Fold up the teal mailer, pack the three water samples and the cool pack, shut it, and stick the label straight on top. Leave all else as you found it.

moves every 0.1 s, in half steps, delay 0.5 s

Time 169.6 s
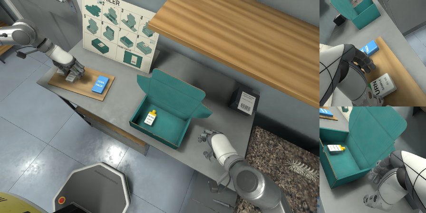C566 R561644272499600508486491599034t514525634i525576635m507576635r488576631e563565164 L409674365500600500404500527064t512489634i525409635m506409635r489409631e318601324

hold
Lt501497500i500502500m500502500r500502500
Lt501494500i500505500m500505500r500505500
Li500505500
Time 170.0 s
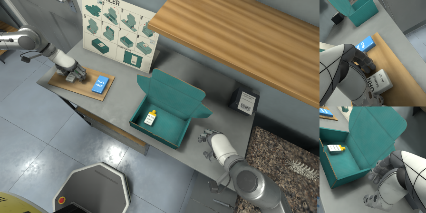C566 R561644272499600509486491599034t514525634i525576635m507576635r488576631e563565164 L409679364500600500404500527063t512489634i525409635m507409635r489409631e319603324

Lt501495500i500505500r500505500
Lt501496500i500505500m500505500r500505500
Lt501496500i500505500r500505500
Lt501496500i500505500m500505500r500505500
Lt501496500i500505500m500505500r500505500
Lt501495500i500505500m500505500r500505500
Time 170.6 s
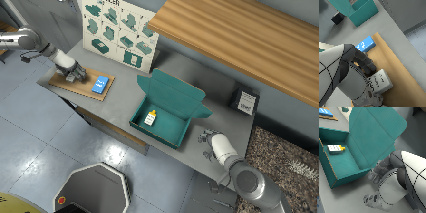C566 R562644272499600508486491599034t514525634i525576635m507576635r488576631e563565164 L409679364500600500404500527056t513485634i525414635m507412635r489413631e319603324

Li500505500m500505500r500505500
Lt501495500i500506500m500505500r500505500
Lt501495500i499506500m500505500r500505500
Lt500500499i499507499m500505500r500505500
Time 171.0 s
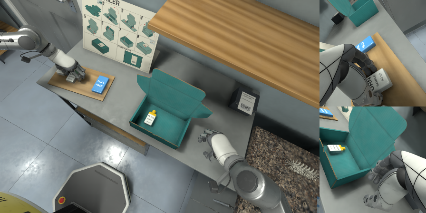C566 R562644272499600508486491599034t514525634i525576635m507576635r488576631e563565164 L409679364500600500404500527051t513483634i525417635m507416635r489419631e319603324

Lt500501500i500508499m500505500r499500500
Lm500499500
Li500505500
Lt500498500i499500500m500501500r500501500
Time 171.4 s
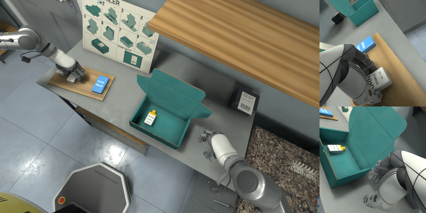C566 R562644272499600508486491599034t514525634i525576635m507576635r488576631e563565164 L409679364500600500404500527043t514480634i525419636m507423635r489425631e319603324

Lt501488498i499506499m500505499r501502499
Lt502477495i499511497m500508498r501504499
Lt503470492i498516495m500509497r500505499
Lt502472492r500504499
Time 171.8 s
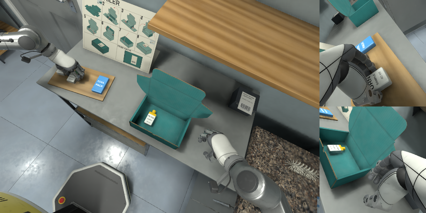C566 R562644272499600508486491599034t514525634i525576635m507576635r488576631e563565164 L409679364500600500404500527038t514480634i525426635m507426635r488426632e319603324

Lt502471492i498517495m499510497r500505499
Lt502472492
Lt502472492
Lt502472492
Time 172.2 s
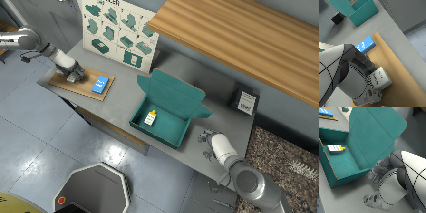C566 R562644272499600508486491599034t514525634i525576635m507576635r488576631e563565164 L409679364500600500404500527035t514477634i525426635m507426635r489427631e319603324

Lt502472492
Lt502472492
Lt502472492
Lt502472492
Lt502472492
Lt502472492
Lt502472492
Lt501472492
Lt501472492
Lt501472492m500510497
L496492499t501472492
L496480499t501472492i499516496
L498466499t501471492
L500456497t501471492
L500442497t501471492
L498436499t501471492
L498456499t501471492
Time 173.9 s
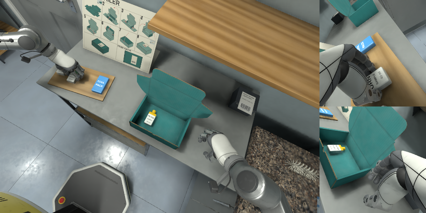C566 R562644272499600508486491599034t514525634i525576635m507576635r488576631e563565164 L409679364500600500404500527034t514477634i524427635m506427635r489427631e319603324

Lt501471492
Lt501471492
Lt501471492
L500492497t501471492
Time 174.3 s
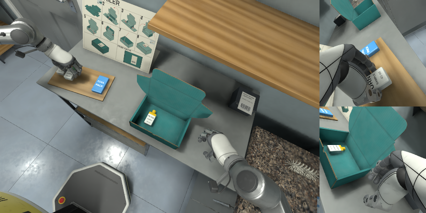C566 R561644272499600508486491599034t514525634i525576635m507576635r488576631e563565163 L409672364500600500404500527034t514477634i525427635m507427635r489427631e317599324

L504454495t501471492
L515418489t501471492e506464502
L544428469t501471492e517472511
L575458450500498500500t501471492e533490522
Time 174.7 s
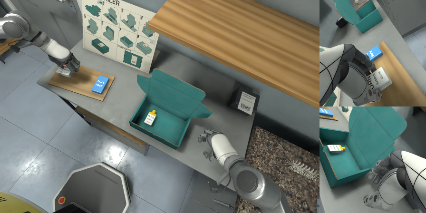C566 R561644272499600508486491599034t514525634i525576635m507576635r488576631e563565164 L409664364500600500404500527034t514477634i525427635m507427635r489427631e317596324

L591480443500496500500t501471492e544504529
L594490443t501471492e549506528
L594496440500496497500t501471492
L592496439t500471492
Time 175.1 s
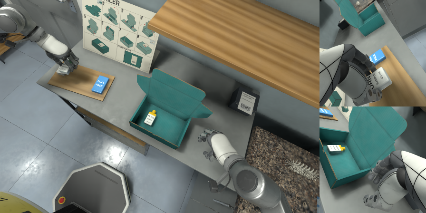C566 R561644273499600508486491599034t514525634i525576635m507576635r488576631e563565164 L410656364500600500404500527034t514477634i525427635m507427635r489427631e316592323

L591496438501498498500t500471492
L592498439501498498500t500471492
L593498442t500471492
L593500445t500471492
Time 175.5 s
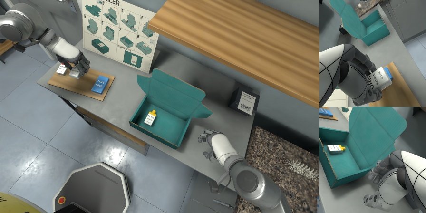C566 R562644272499600508486492599034t514525634i525576635m507576635r488576631e563565164 L429650352499600500403499525034t514477634i525427635m507427635r489427631e325591328

L594500446t500471492e591516521
L595500449t500471492
L596498450501504498500t500471492
L596500453500508500500t500471492
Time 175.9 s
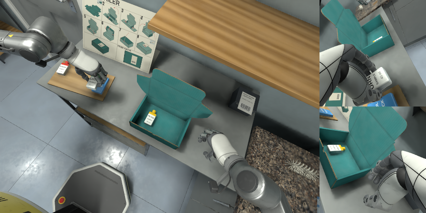C566 R561644272499600508486491599034t514525634i525576635m507576635r488576631e563565163 L449649339499600500403499523034t514477634i525427635m507427635r489427631e339594335

L597500456500510497500t500471492r499504499
L600500458500510497500t500471492
L600500461501512498500t500471492
L600502461501512498500t500471492e610500480
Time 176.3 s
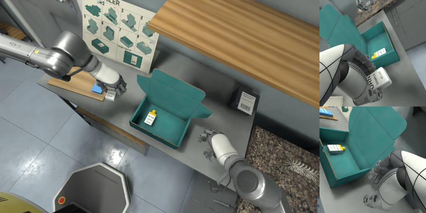C566 R562644272499600508486491599034t514525634i525576635m507576635r488576631e563565164 L468650329499600500403499523034t514477634i525427635m507427635r489427631e358598339

L600504461501512498500t500471492e608498473
L598510464501512498500t500471492
L578534471500510497500t500471492
L553562479501508496500t500471492
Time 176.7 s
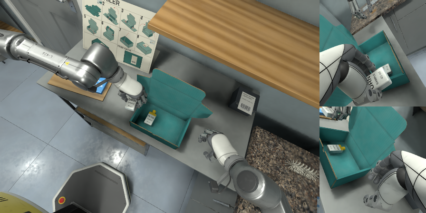C566 R562644272499600508486491599034t514525634i525576635m507576635r488576631e563565164 L492650317499600499404499529034t514477634i525427635m507427635r488427631e382601339

L525584489t500471492
L504592498t500471492
L496576502t499471492
L494554501t499471492
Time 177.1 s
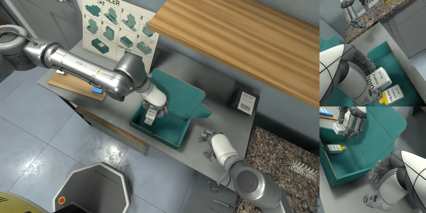C566 R562644272499600508486491599034t514525634i525576635m507576635r488576631e563565163 L515652309498600500408499538034t514477634i525427635m507427635r488427631e406600333

L496534502t499471492e504516493
L496528499t499471492
L496522499t499471492
L496520499500500500500t499471492
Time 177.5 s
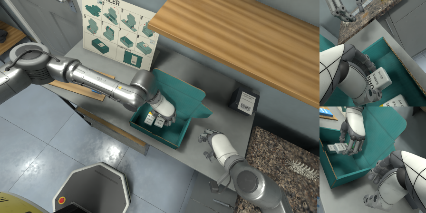C566 R562644272499600508486491599034t514525634i525576635m507576635r488576631e563565164 L523668306500600500409500542034t514477634i525427635m507427635r488427631e413611328

L497512500t499471492
Lt499471492
Lt499471492
Lt499471492
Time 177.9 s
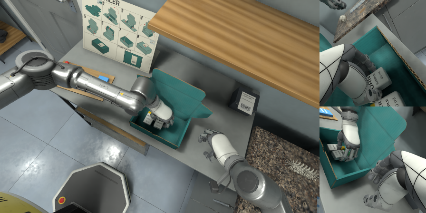C566 R562644272499600509486491599034t514525634i525576635m507576635r488576631e563565164 L523678306500600500409500542034t514477634i525427635m507427635r488427631e414616326

Lt499471492
Lt499471492
Lt499485497i499508498m500505499r500502500
L496496499t500501500i500501500m500501500r500501500
L498480499i500499500m500499500r500499500
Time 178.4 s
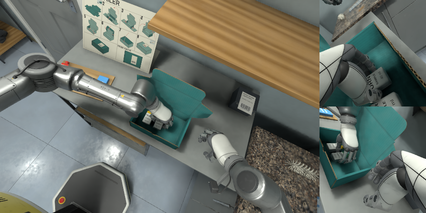C566 R562644272499600509486491599034t514525634i525576635m507576635r488576631e563565164 L523681306500600500409500542034t514477634i525427635m507427635r488427631e414618326

L498454499
L497428497t500499500i500499500m500498500r500498500
L497412497t500500499i500499500r500498500
L496402499t499504500i500494500m500495500r500495500
L498394499t499507500i500490500m500491500r500490500e505432509
L475414508500498500500t499508500i500489500m500488500r501488500e483444517
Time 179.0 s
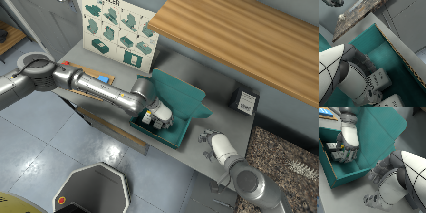C566 R562644272498600508486491599034t514525634i525576635m507576635r488576631e563565164 L523678306500600500409500542038t513480634i525426636m507426636r488427632e414617326

L435456522500492500500t499507500i500490500m500489500r501488500
L405488533499488502500t499504500
L397498537499488502500t500501500
L397498537499488502500
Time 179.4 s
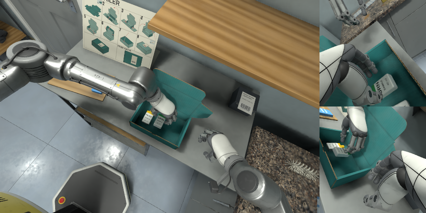C566 R562644272498600509486491599034t514525634i525576635m507576635r488576631e563565164 L523662306500600500409500541041t513481634i525423636m507424636r488424632e413607329

L399498533499488502500
L399500533499488502500
L400500536499490502500e403490508
L400498539499492502500
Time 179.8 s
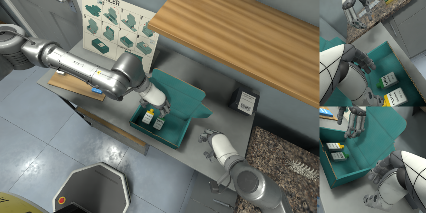C566 R562644272498600509486491599034t514525634i525576635m507576635r488576631e563565163 L512650310500600501407500537063t512490634i525411636m507410636r489410632e401600335

L402500543499492502500
L402500546499494502500
L404500547499496502500
L405500549499496502500
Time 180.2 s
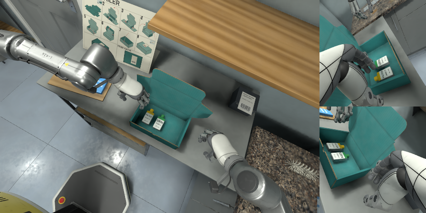C566 R562644272498600509486491599034t514525634i525576635m507576635r488576631e563565163 L487650319500600500404500527063t512489634i525410636m507410636r489409632e379601339

L407498553
L406500554
L407500555e430480475
L407500555e440478476
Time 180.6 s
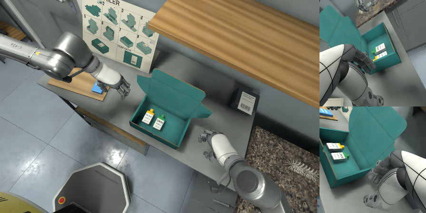C566 R562644272498600509486491599034t514525634i525576635m507576635r488576631e563565163 L467649329501600500403500522063t512489634i525410636m507410636r489409632e357598339

L410498555e445484475
Re502496507 L410498555e449486473
L410498555
L410498555
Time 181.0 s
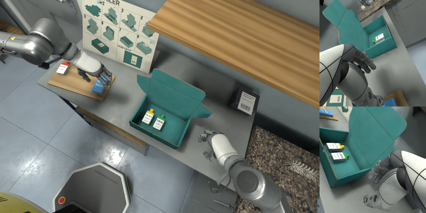C566 R562644272498600509486491599034t514525634i525576635m507576635r488576631e563565163 L447649341501600500402501521063t512489634i525410636m507410636r489409632e338595335

L410500555
L410502555
L411502554
L414510553e482498485
